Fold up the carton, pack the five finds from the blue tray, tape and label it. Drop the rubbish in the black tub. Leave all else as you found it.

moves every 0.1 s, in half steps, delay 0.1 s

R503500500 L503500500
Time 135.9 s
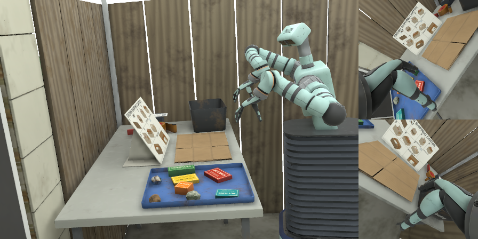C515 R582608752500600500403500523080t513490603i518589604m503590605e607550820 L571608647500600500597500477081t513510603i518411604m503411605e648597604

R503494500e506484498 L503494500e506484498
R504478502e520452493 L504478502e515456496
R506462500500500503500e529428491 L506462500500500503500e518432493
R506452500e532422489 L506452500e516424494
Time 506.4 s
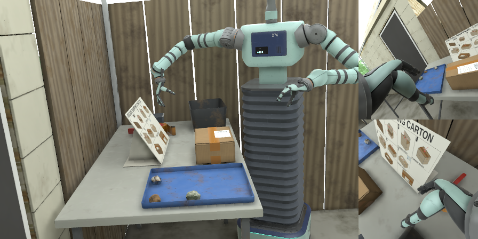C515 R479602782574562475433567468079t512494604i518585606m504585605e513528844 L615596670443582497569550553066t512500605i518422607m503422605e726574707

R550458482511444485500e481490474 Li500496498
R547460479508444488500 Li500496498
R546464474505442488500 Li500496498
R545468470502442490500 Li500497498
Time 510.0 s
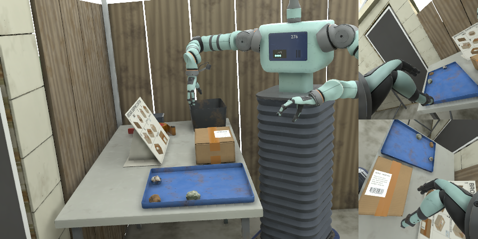C515 R516591704526589538450546426079t512494604i518585606m504585605e524529779 L601596602444582512580550534066t512500605i518422607m503422605e718574616

Li500497498 B556544466
Li500496498 B555544466
Li500496498 B554542466
Li501496498 B553541467
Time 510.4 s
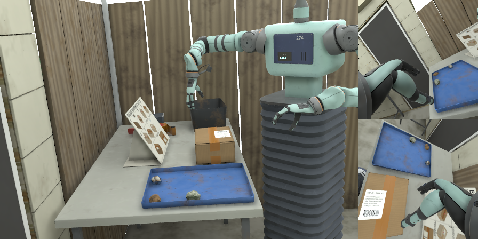C515 R516591685530589535443546432079t512494604i518585606m504585605e532529759 L589596575446582518583549525066t512500605i517422607m503422605e707574576

Li501496498 B550540469
Li500496498 B548538470
Li500497498 B545536472
Li500497498 B541534474
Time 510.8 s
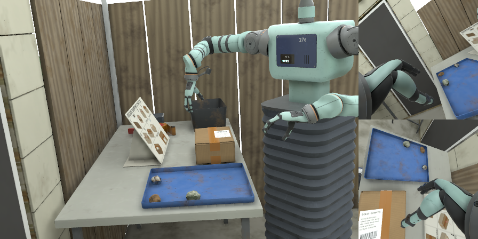C515 R514591668533589532437546438079t512494604i518585606m504585605e537529740 L577596552448582523585550517066t512500605i518422607m503422605e694574541

Li500497498 B538530476
Li500496498 B534527479
Li500496498 B529524482
Li500496498 B525520484
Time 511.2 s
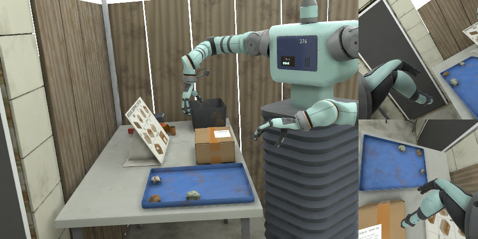C515 R512591656535589530432546442079t512494604i518585606m504585605e540529725 L566596535450582526586549511066t512500605i517422607m503422605e681574515

Li501496498 B520516487
Li501496498 B515512491
Li501497498 B510508494
Li500497498 B505504497
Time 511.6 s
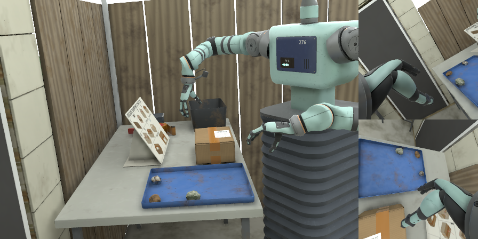C515 R510591649536589529430546445079t512494604i518585606m504585605e541529717 L560596527451582528587549508066t512500605i518422607m503422605e673574500

Li500497498
Li500496498
Li500496498
Li500496498
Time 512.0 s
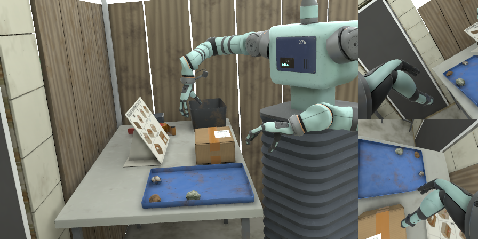C515 R510591650536589528430546445079t512494604i518585606m504585605e541529716 L560596527450582528587550508066t512500605i518422607m503422605e673574500

Li500496498
Li500497498
Li500497498
Li500497498
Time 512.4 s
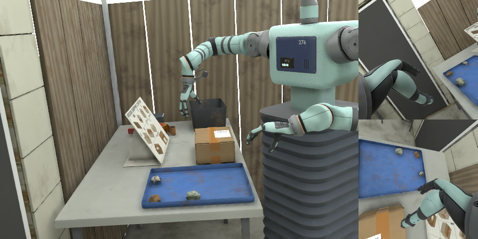C515 R510591649536589528430546445079t512494604i518585606m504585605e541529716 L560596527451582528587549508066t512500605i517422607m503422605e673574500

Li500496498
Li500496498
R502508499e495478497 L500508500i500496498e500504497
R502524499e488462489 L500524500i501496498e498516494
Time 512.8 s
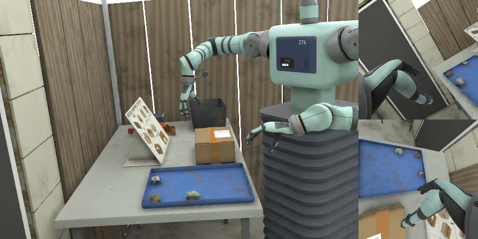C515 R510591650536589528430546445079t512494604i518585606m504585605e541529716 L560596527450582528587550508066t512500605i517422607m503422605e673574500

R500536500e487472487 L502538499i501496498e499530493
R500540500e490490488 L502542499i501496498e499538493
R500536500e493496488 L500536500i500497498e499536493
R500522500e495494491 L501522502i500497498e498524494
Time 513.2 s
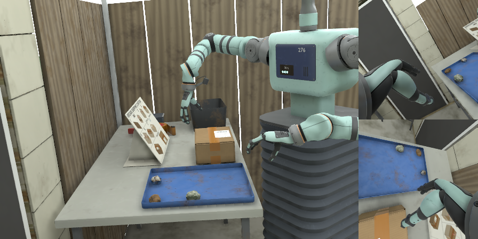C515 R510600650536589529430546445079t512494604i518585606m504585605e539525714 L560604527451582528587549508066t512500605i518422607m503422605e673580499

Re499490496 L501506502i500497498
Li500496498
Li500496498
R501502502 Li500496498
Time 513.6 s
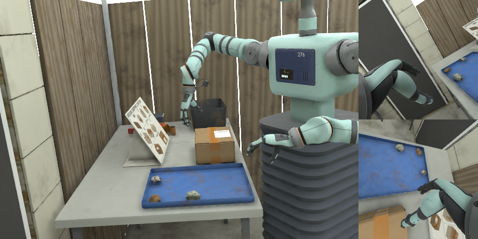C515 R510601649536589528430546445079t512494604i518585606m504585605e538523712 L560606527450582528587550508066t512500605i518422607m503422605e672583498

Li500496498
R499506490 Li500497498
R496520464503500500500 Li500497498
R490536435505500503500 Li500497498
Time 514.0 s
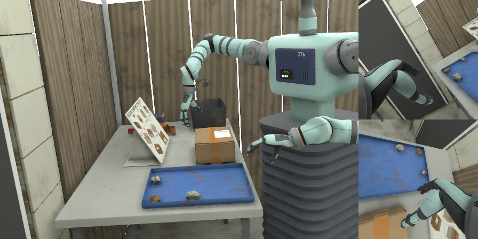C515 R510603646536588529430547445079t512494604i518585606m504585605e536531712 L560606527450582528587550508066t512500605i517422607m503422605e672583498

R486548412505500506500 Li500496498
R485554398505500509500 Li501496498
R487558391502502512500 Li501496498
R488562390497504515500 Li501496498
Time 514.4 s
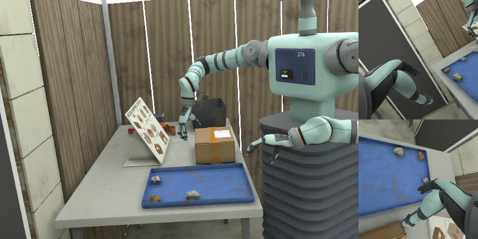C515 R506613628533589532428546447079t512494604i518585606m504585605e527551701 L559606527451582528587549508066t512500605i518422607m503422605e672583498

R488562390494508521500 Li500496498
R490562391491512523500 Li500497498
R493562391483518527500 Li500497498
R495558392478520529500 Li500497498
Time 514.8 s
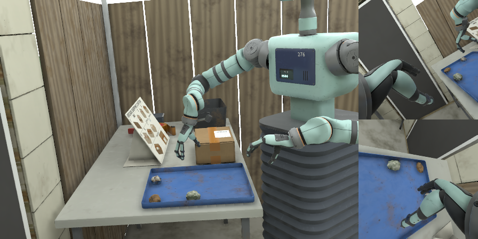C515 R503628600520595524417529453079t512494604i518585606m504585605e522574675 L560606527451582528587549508066t512500605i518422607m503422605e672583498

R498556392475524529500 Li500496498
R502552397473524527500 Li500496498
R504546408475520523500 Li500496498
R505534431480516517500 Li500496498
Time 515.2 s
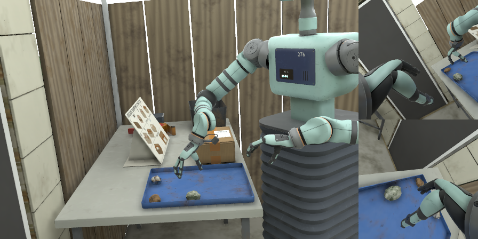C515 R502638579506600507407508463079t512494604i518585606m504585605e526585661 L560606527451582528587549508066t512500605i517422607m503422605e672583498

R503518466489508509500 Li500497498
R502506493 Li500497498
Li500497498
Li501496498
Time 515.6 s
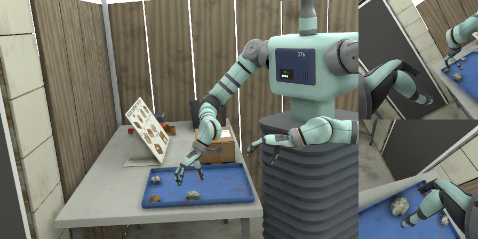C515 R502642572501600500405501468079t512494604i518585606m504585605e530589654 L560606527451582528587550508066t512500605i517422607m503422605e672583498

Li501496498
Li501496498
R500502503 Li500496498
Li500496498
R500500503 Li500496498
Li500497498
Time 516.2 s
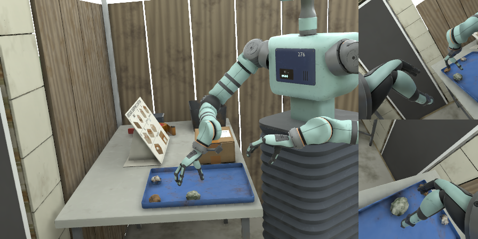C515 R502642572500600500405500468079t512494604i518585606m504585605e530589654 L560606527450582528587550508066t512500605i518422607m503422605e672583498

Li500497498
R501502502500502500500 Li500497498
R503520495500516500500 Li500496498
R505542488498532501500 Li500496498
R507554489498528501500 Li500496498
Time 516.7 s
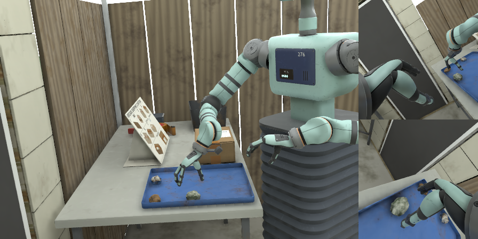C515 R502644572501600500404501473079t512494604i518585606m504585605e531591652 L560606527451582528587549508066t512500605i517422607m503422605e672583498

R505556496 Li500496498
R503548500 Li500497498
R501538502e502500490 Li500497498
R501522502 Li501497498
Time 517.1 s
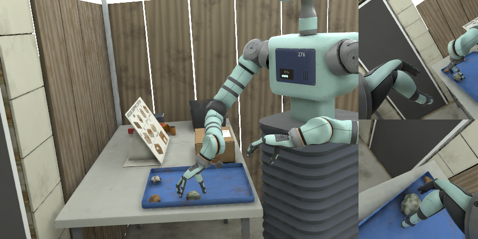C515 R503655570500600500401500485079t512494604i518585606m504585605e536595646 L560606527450582528587550508066t512500605i517422607m503422605e672583498

Li501496498
Li501496498
Li500496498
Rt500503500i500501500m500499500 Li500496498
Rt500506500i500497500m500495500 Li500496498
Ri500497500 Li500497498
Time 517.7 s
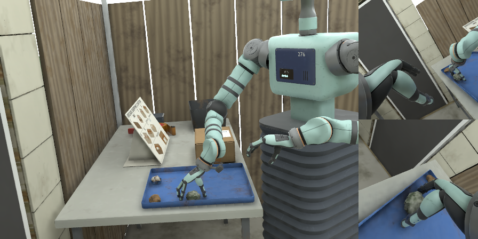C515 R503658570500600500401500485078t513494604i518585606m504585605e536594646 L560606527450582528587550508066t512500605i518422607m503422605e672583498

Rt500505500i500498500m500495500 Li500497498
Rt500505500i500501499m500495500 Li500497498
Rt500506500i500503498m500495500 Li500496498
Rt500506500i500508498m500495500 Li500496498
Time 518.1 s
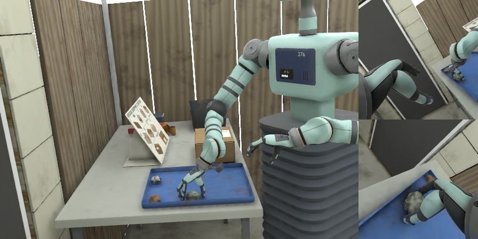C515 R503658570500600500401500485064t513502604i518579607m504578605e536594646 L560606527450582528587550508066t512500605i517422607m503422605e672583498

Rt500505500m500495500 Li500496498
Rt500505500m500495500 Li500496498
Rt500505500m500495500 Li500496498
Rt500504500m500495500 Li501497498
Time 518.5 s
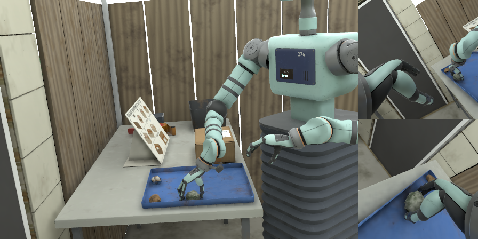C515 R503658570500600500401500485060t513507604i518586605m504573605e536594646 L560606527450582528587550508066t512500605i517422607m503422605e672583498

Rt500504500m500495500 Li501497498
Rt500501500m500499500 Li501497498
Rt500505500i500497501 Li500496498
Rt500509499i500494501m500498499 Li500496498
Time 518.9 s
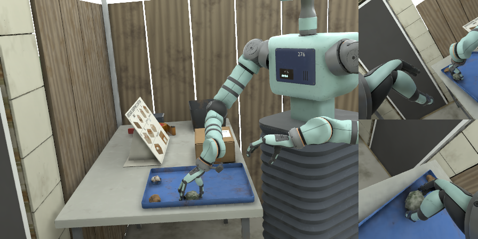C515 R503658570500600500401500485056t513509604i518587605m504569606e536594646 L560606527450582528587550508066t512500605i518422607m503422605e672583498

Rt500511499i500493502m500496499 Li500496498
Rt500508499 Li500496498
Rt500508499i500496501m500492499 Li500497498
Li500497498
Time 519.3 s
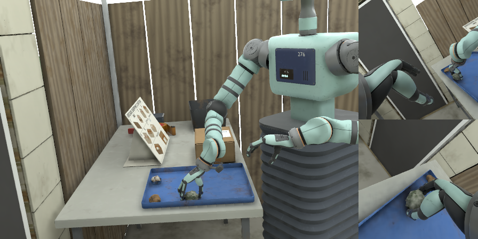C515 R503658570500600500401500485049t513514604i518581607m504571605e536594646 L560606527450582528587550508066t512500605i518422607m503422605e672583498

Li500497498
Li500496498
Rt499508499 Li500496498
Li500496498
Li500496498
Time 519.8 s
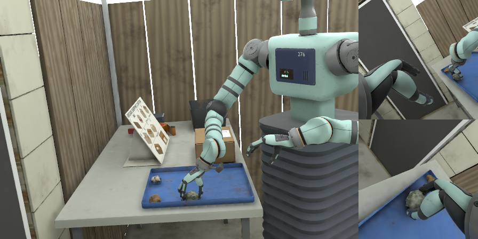C515 R503658570500600500401500485047t513514604i518578607m503569605e536594646 L560606527450582528587550508066t512500605i517422607m503422605e672583498

Li501496498
R501494502 Li501496498
R501482502 Li500497498
R500462500 Li500497498
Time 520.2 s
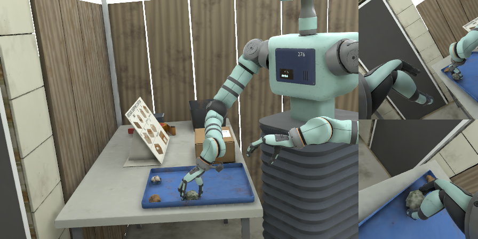C515 R503656570500600499401500485047t513514604i518578607m503569605e536594646 L560606527451582528587550508066t512500605i518422607m503422605e672583498

R500442503 Li500497498
R499450527503504500500 Li500496498
R496470558503508500500e496500551 Li500496498
R495476585502512499500e498498572 Li500496498
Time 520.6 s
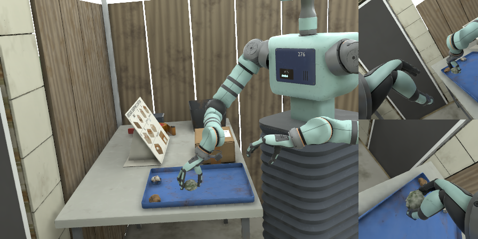C515 R503646574500600500401500487047t513514604i518578607m503569605e535594650 L560606527450582528587550508066t512500605i517422607m503422605e672583498

R496476605503516497500e505498587 Li500496498
R497474618503520497500e513496593 Li501497498
R496474623506522498500e517492595 Li501497498
R499474623506522498500e522486591 Li500497498
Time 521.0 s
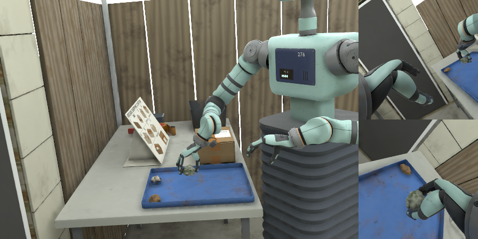C515 R502640598502600501400502500047t513514604i518578607m503569605e536593669 L560606527450582528587550508066t512500605i518422607m503422605e672583498

R500474625509524498500e525480589 Li500496498
R502476626510526497500e525474583 Li500496498
R503476625510528497500e528470581 Li500496498
R503476625512528498500e530466576 Li500496498
